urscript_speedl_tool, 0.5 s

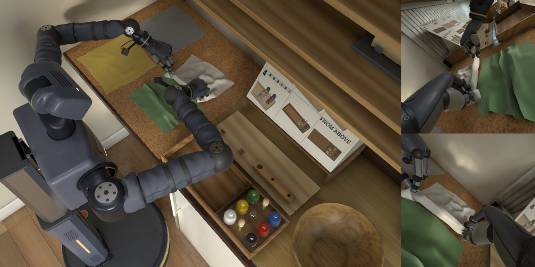R -11 1276 915, 14 98 17, 62 -22 75, 0, tips 15 39 125, 24 51 126, 8 50 126, -10 43 56, -22 42 51. L -140 1279 1052, 22 97 -9, -90 24 36, 0, tips 20 -53 120, 22 -63 128, 5 -41 119, -10 -43 56, -22 -42 51. Base. Camera 1332, 0 87 50, 100 0 0

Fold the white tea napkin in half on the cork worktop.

speedl(in_tool([0.007, -0.046, 0.016, -0.11, 0.00, 0.00]), a=5) # right
rq_move(255) # right
set_thumb([0.000, 0.000, 0.000]) # right
set_index([0.000, 0.000, 0.000]) # right
set_middle([0.000, 0.000, 0.000]) # right
set_ring([0.000, 0.000, 0.000]) # right
set_little([0.000, 0.000, 0.000]) # right
speedl(in_tool([0.029, 0.021, 0.016, 0.01, -0.01, -0.05]), a=5) # left
rq_move(255) # left
set_thumb([0.000, 0.000, 0.000]) # left
set_index([0.000, 0.000, 0.000]) # left
set_middle([0.000, 0.000, 0.000]) # left
set_ring([0.000, 0.000, 0.000]) # left
set_little([0.000, 0.000, 0.000]) # left
set_base([0.000, 0.000, 0.000])
